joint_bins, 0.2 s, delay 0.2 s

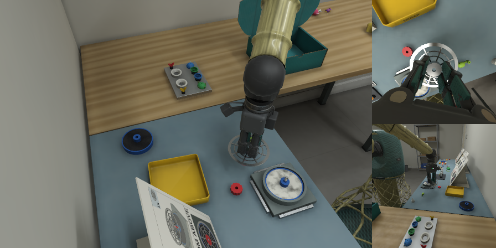R joints 120 29 49 115 -73 -58 -84, 649 -71 103, -1 -1 -100, -42 -91 1, 31. Torso joints 617. Camera 806 409 696, 2 -69 -73, -100 0 -3

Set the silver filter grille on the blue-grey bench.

120 129 123 120 123 133 122 41 128
